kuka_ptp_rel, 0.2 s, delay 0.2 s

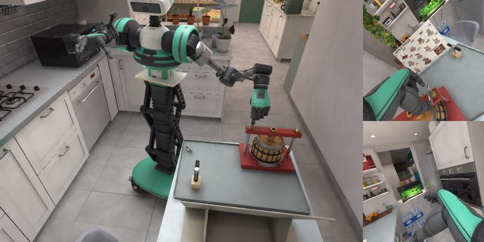R joints 84 39 -65 131 -157 82 -52, 468 16 516, 59 68 -44, 81 -49 32, 96, tips 15 -12 123, 21 106 124, 4 106 125, -13 107 122, -28 104 102. L joints -31 41 73 106 65 -86 -18, 230 647 247, 2 2 -100, -96 -28 -3, 24, tips 14 -19 125, 15 -74 125, 7 -43 74, -10 -40 64, -21 -39 59. Torso joints 455. Base. Camera 1086 733 826, -71 -37 -59, -46 89 0

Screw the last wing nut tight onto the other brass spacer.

R: PTP_REL {A1 -0.03, A2 0.11, A3 0.04, A4 0.04, A5 0.03, A6 -0.06, A7 0.00}
L: PTP_REL {A1 0.09, A2 0.82, A3 0.75, A4 2.36, A5 0.26, A6 -2.00, A7 2.53}
L: GRIP(19.3)
L: SET_thumb({thumb_x -0.6, thumb_y -0.5, thumb_z 0.1})
L: SET_index({index_x 0.0, index_y -0.2, index_z 0.0})
